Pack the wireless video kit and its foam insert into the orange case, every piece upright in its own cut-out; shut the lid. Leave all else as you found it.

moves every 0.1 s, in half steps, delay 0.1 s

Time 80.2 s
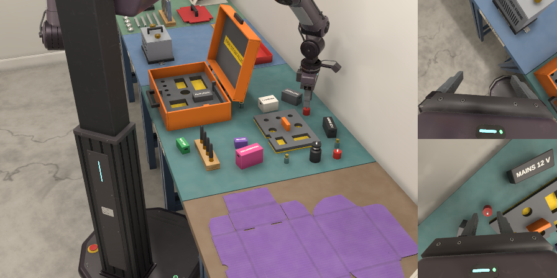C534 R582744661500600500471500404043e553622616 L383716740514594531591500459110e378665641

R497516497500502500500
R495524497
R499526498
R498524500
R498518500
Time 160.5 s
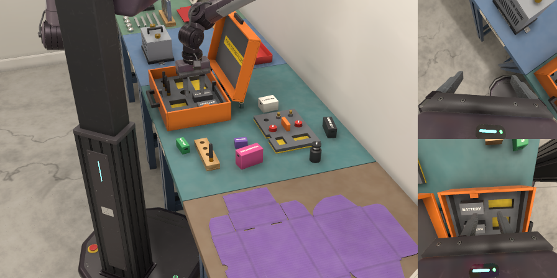C534 R483731656500600500405500469044e547625644 L383716740514594531591500459110e377665641

R523510396500494500500e524488374
R509508393500494500500e511488377
R486506396500494500500e501494402
R464504401502494500500e489508425
R450508410502494500500e480526446
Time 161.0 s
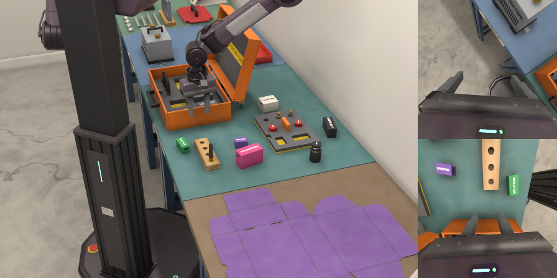C534 R484734625500600500407500464044e552622610 L383716740514594531591500459110e377665641

R444514418500494500500e474542463
R452528435e468552478
R466540455502496500500e469548484
R481540477502494500500e475536486
R492532492e485522492
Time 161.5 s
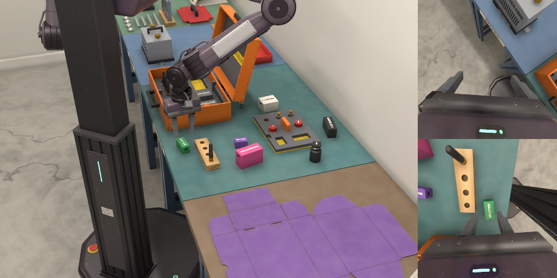C534 R474741610500600500408500460044e546632604 L383716740514594531591500459110e377665641

R498516500500498500500
R500504502
hold
hold
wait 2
R496500499
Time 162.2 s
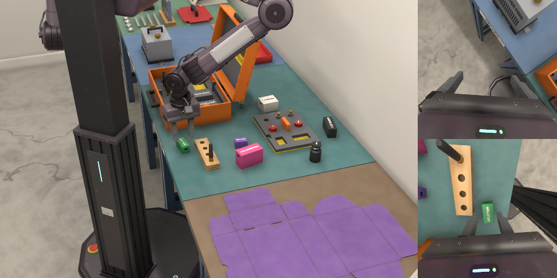C534 R473744610500600500409500458044e544635603 L383716740514594531591500459110e378665642

hold
R496500499
hold
hold
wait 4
R498508500
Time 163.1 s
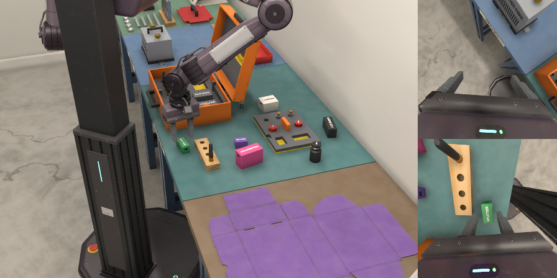C534 R473744610500600500409500458044e543635603 L383716740514594531591500459110e378665641

R498518500502498500500
R498524500
R498526500
R498522500
R498516500
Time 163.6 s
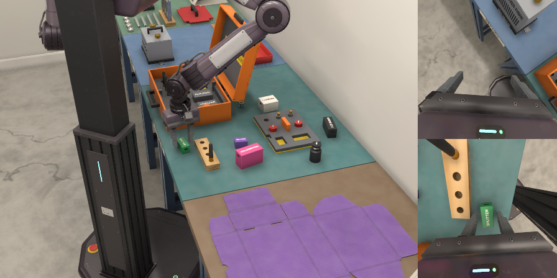C534 R473750610500600500409500458044e542638604 L383716740514594531591500459110e378665642

hold
R499502498
R499500498500500500460
R498500500500500500460
R498498500500500500460
hold
R500500498
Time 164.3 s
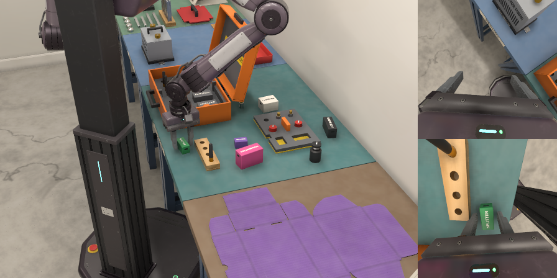C534 R473752610500600500409500458044e541639604 L383716740514594531591500459110e378665642

R500500498500500498466
hold
hold
hold
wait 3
R498480500
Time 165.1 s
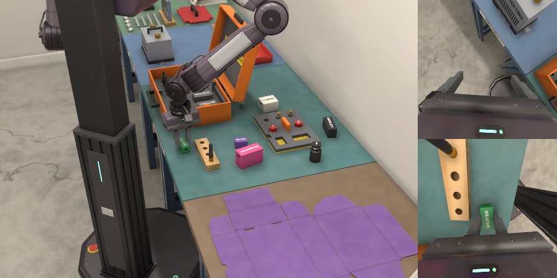C534 R473751610500600501409500458027e541639604 L383716740514594531591500459110e378665642

R502462499500498500500
R524454502500488500500
R552458504500474500500
R579474505500466500500
R597490507500464500500
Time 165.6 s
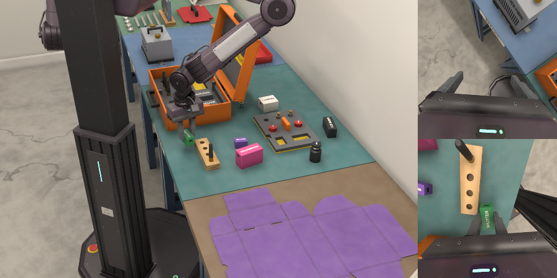C534 R481742610500600500416500446027e548625601 L383716740514594531591500459110e378665641

R603498508500464500500
R605498509500462500500
R605498509500462500500
R605500509500464498500
R603500508500464498500
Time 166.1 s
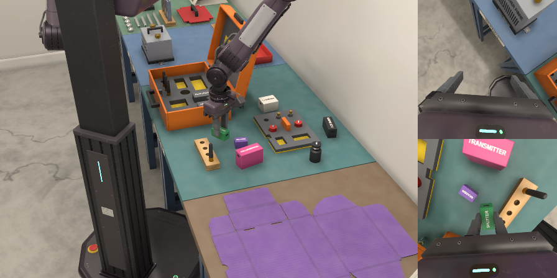C534 R507741613499600500437500422027e552610596 L383716740514594531591500459110e378665641

R603498508500462498500
R603498508498462500500
R603498506498464500500
R605498509500464498500
R603498508500462498500
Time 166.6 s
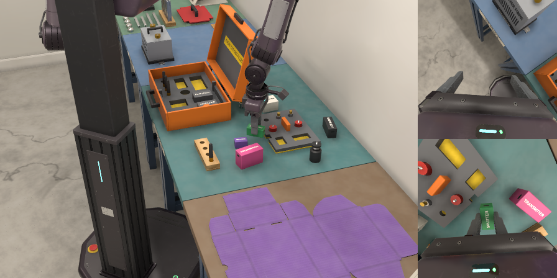C534 R539742615500600500472500404027e552601592 L383716740514594531591500459110e378665641

R603498508500462500500
R599498507500464500500
R586498509500464498500
R570500507500462498500
R547504503500462500500
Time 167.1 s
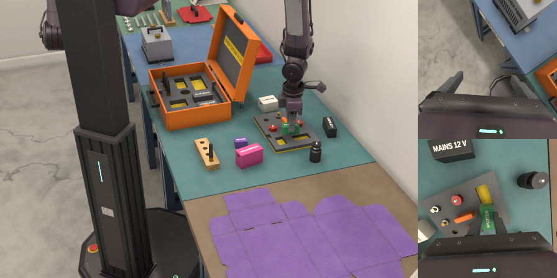C534 R564742618500600500504500400027e552601593 L383716740514594531591500459110e378665641

R526508502500466500500
R510506502500478498500
hold
hold
hold
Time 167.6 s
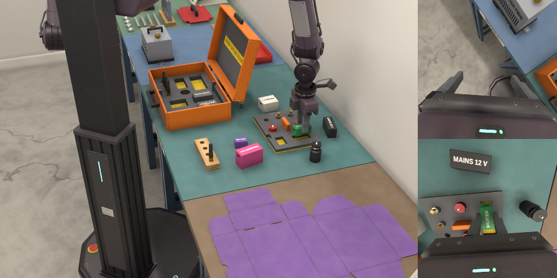C534 R571743619500600500528500404027e553604595 L383716740514594531591500459110e378665641

hold
hold
hold
hold
hold
hold
R498496500
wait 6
R498502500
R498506500
R496512499
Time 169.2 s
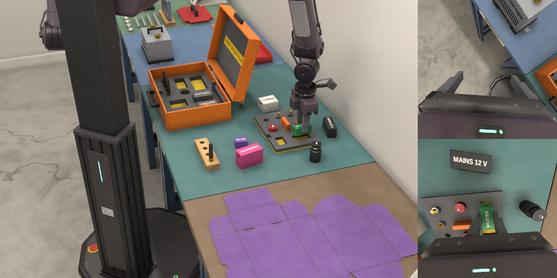C534 R571744619500600500528500404027e553604596 L383716740514594531591500459110e378665641

R496516499
R496520499
R498520500500500500500
R498516500
R499510498
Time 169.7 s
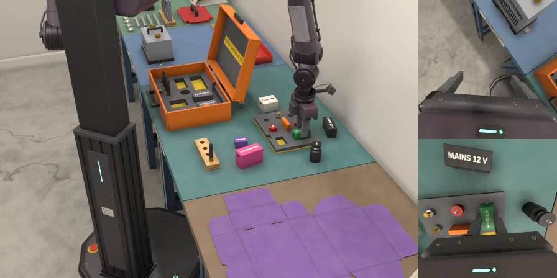C534 R571749619500600500528500404027e553608598 L383716740514594531591500459110e378665641

R496504499
R498500500
R498500500
hold
R498500500500500500510
hold
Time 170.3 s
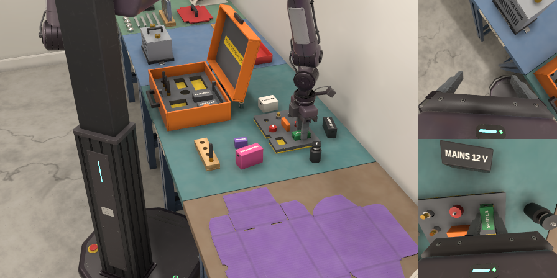C534 R571750619500600500528500404027e553609599 L383716740514594531591500459110e378665641

hold
hold
hold
hold
R499482498500500500515
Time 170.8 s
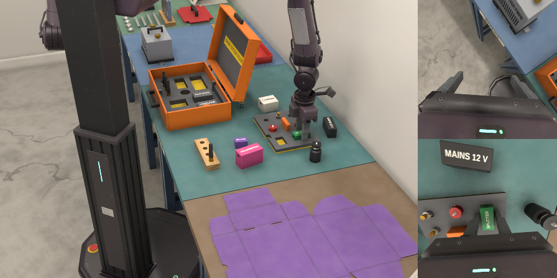C534 R571750619500600500528500404037e553610599 L383716740514594531591500459110e378665641

R499464496
R505454479
R510452457500498498500
R515452436500496500500
R518452424500496500500
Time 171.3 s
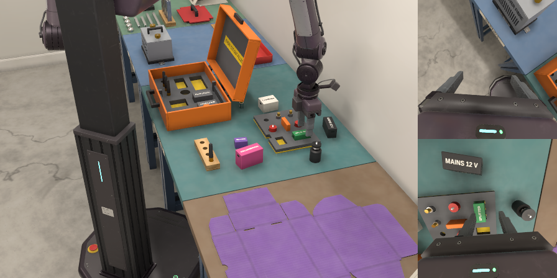C534 R574739610500600500529500404052e552599591 L383716740514594531591500459110e378665641

R521454423500496500500
R520460425500496500500
R515478440
R508496457500498500500
R505512479
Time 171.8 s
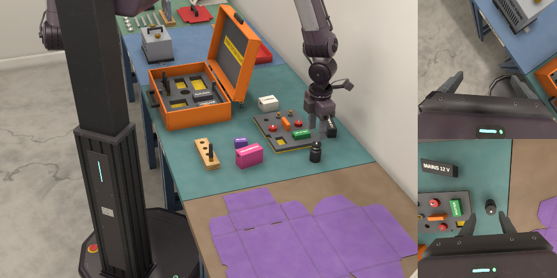C534 R578731593500600500531500405052e549592586 L383716740514594531591500459110e378665642

R501518494
R497512497500500500500
R496502499
hold
R498498500
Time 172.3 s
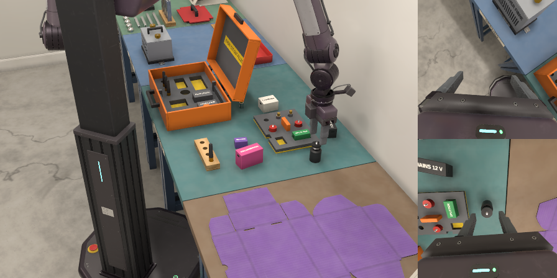C534 R579734592500600500532500405052e550594588 L383716740514594531591500459110e378665642

R498500500
R496504501
R494512501
R496526501
R496540499
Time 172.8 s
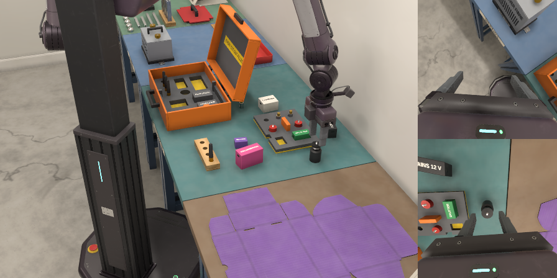C534 R579737592500600500532500405052e550595588 L383716740514594531591500459110e378665642

R498546500
R498544500
R498534500
R496524499
R496512499
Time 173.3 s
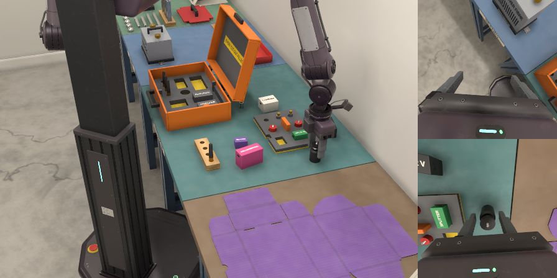C534 R579748592500600500532500405052e552606594 L383716740514594531591500459110e378665642

hold
hold
R498498500500500500460
R498498500500500500460
R498500500500500500460
R496498499500500500460
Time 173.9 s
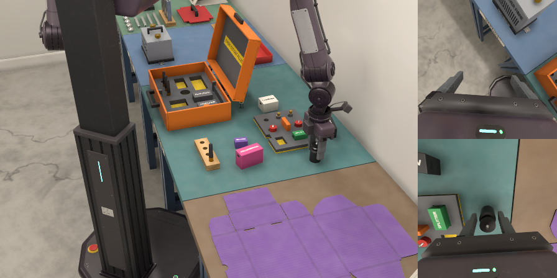C534 R579749592500600500532500405041e552608595 L383716740514594531591500459110e378665642

R496498499500500500465
hold
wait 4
R498478500
R496454501
R486432507
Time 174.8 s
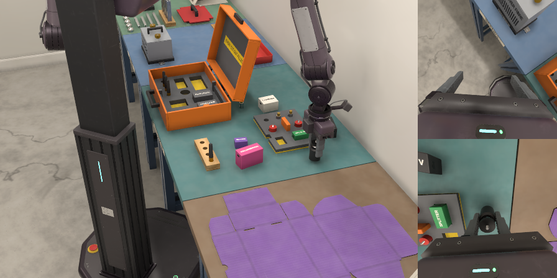C534 R578745592500600500532500405035e552603592 L383716740514594531591500459110e378665642

R470422515
R448424527
R429434538e476438461
R414452549e479462468
R407472552
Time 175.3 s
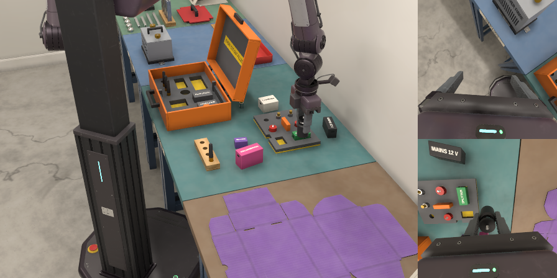C534 R563727601500600500532500405035e547586582 L383716740514594531591500459110e378665642

R405486553
R403494553
R402496555
R402498555
R402498555
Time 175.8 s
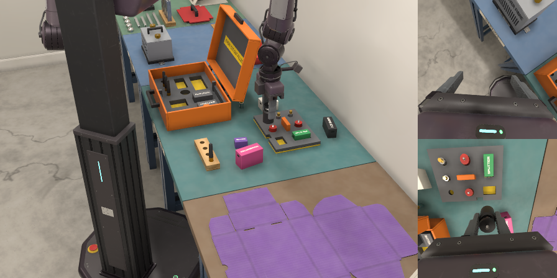C534 R540725614500600500532500405035e547586583 L383716740514594531591500459110e377665641

R402498555
R404498555
R406498558
R407498560
R408498564
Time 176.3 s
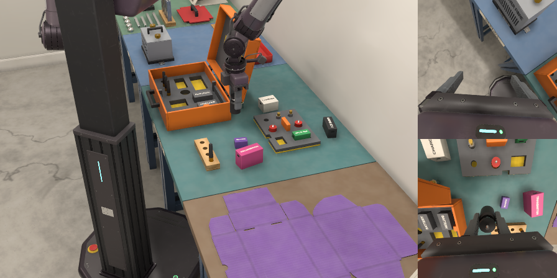C534 R514725630500600500532500405035e551598591 L383716740514594531591500459110e377665641

R415498570
R420498575e502584593
R425500583e495584608
R430498586e482580611
R437498590e469570610
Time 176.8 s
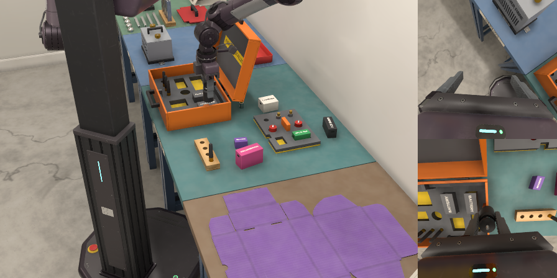C534 R491725654500600500532500405035e552624619 L383716740514594531591500459110e378665641

R443498591e462558608
R446498594
R450500597
R452508595
R456518590
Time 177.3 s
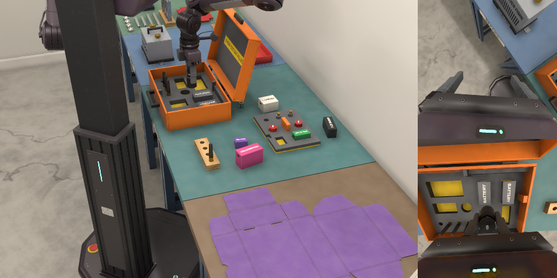C534 R478726678500600500532500405035e542635641 L383716740514594531591500459110e378665641

R467534570
R478544548
R489544522
R497534503
R501518496
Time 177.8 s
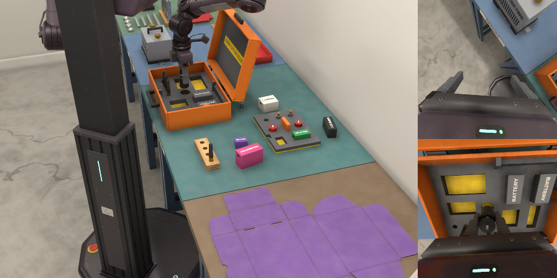C534 R471736692500600499532499405035e531641654 L382716741514594531591500459110e378665641

hold
hold
hold
hold
hold
hold
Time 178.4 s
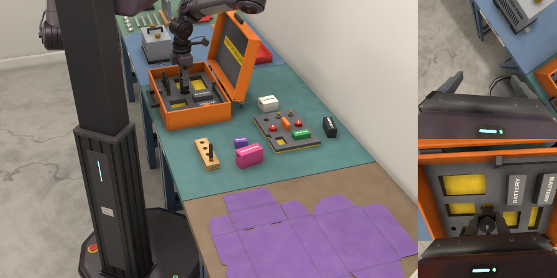C534 R471737692500600500532500405035e530642654 L383716741514594531591500459110e378665641

R503498497
hold
hold
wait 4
R500508500
R500516500500500498500
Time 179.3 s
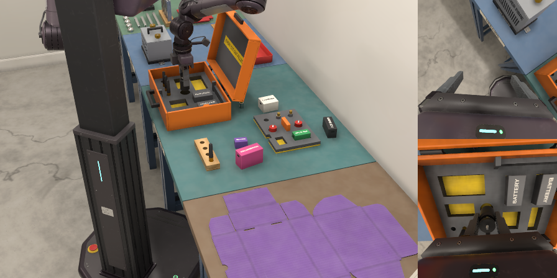C534 R471738692500600500532500405035e530642653 L383716740514594531591500459110e378665641

R500520500
R500522500
R500522498
R500520498
R499516498
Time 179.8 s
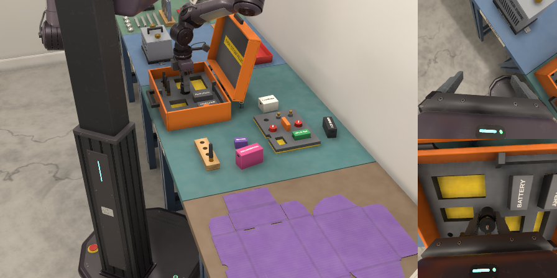C534 R472744692501600500532500405035e529644654 L383716740514594531591500459110e378665641

R499512498
hold
hold
R500504498502500500510
hold
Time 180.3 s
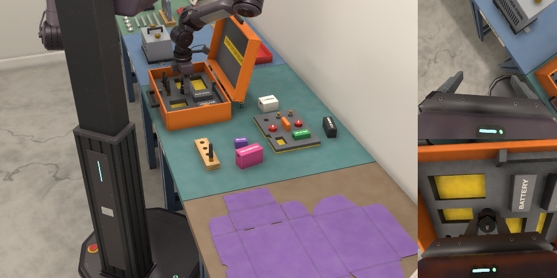C534 R471746692500600500532500405035e528645654 L383716740514594531591500459110e378665641

hold
hold
hold
hold
hold
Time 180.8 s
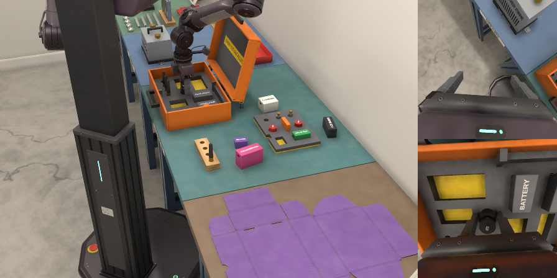C534 R471746692500600501532500405045e528645653 L383716741514594531591500459110e378665641

hold
R500480498
R500458500
R500436500
R500426492498500500497e519476507
R512438466498502500500e529476489
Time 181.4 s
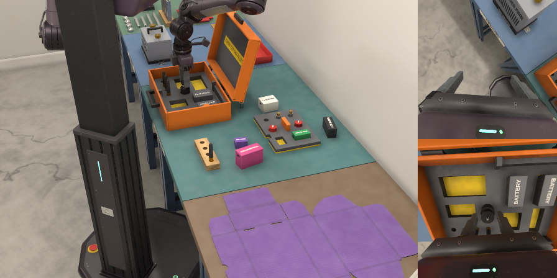C534 R472734692500600501532501405045e532641653 L383716741514594531591500459110e378665641

R528462437500504500500e543480459
R539488415500506500500
R543506406500506500500
R544512402500506500500
R544512404500506500500
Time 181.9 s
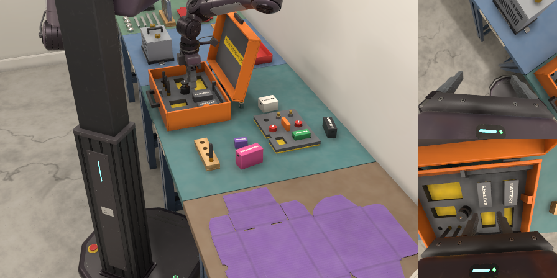C534 R480730673500600501528500404042e541637641 L383716740514594531591500459110e378665641

R544510404500506500500
R546510404500504500500
R549510407500504500500
R551508407500506500500
R553506410500506500500
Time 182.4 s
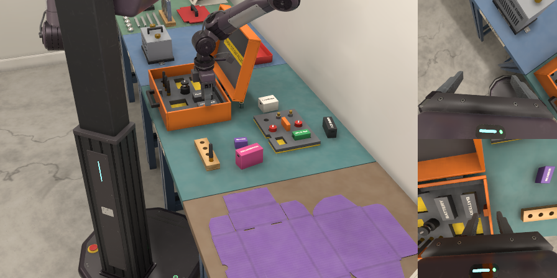C534 R494733647500600500523500403042e551625615 L383716740514594531591500459110e378665641

R558504413500506500500
R561502418500506500500
R565504419500506500500
R566508421500506500500
R563516427502506500500
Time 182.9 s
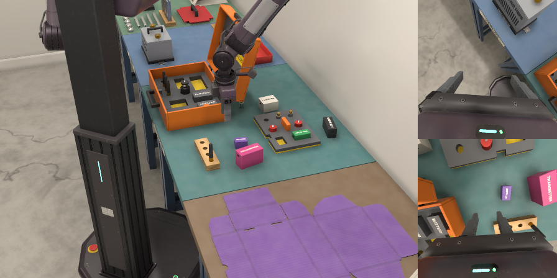C534 R511735624500600500517500401042e552607596 L383716740514594531591500459110e378665642

R551530442502506500500
R534540461500504500500
R515538481500504500500
R503528495500506500500
R498514500
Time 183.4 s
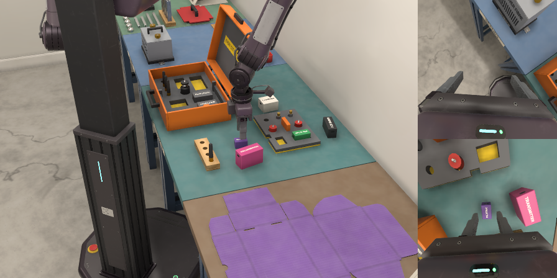C534 R521744612500600501512501401042e552605593 L383716740514594531591500459110e378665642

hold
hold
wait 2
R498500500
hold
R496498501
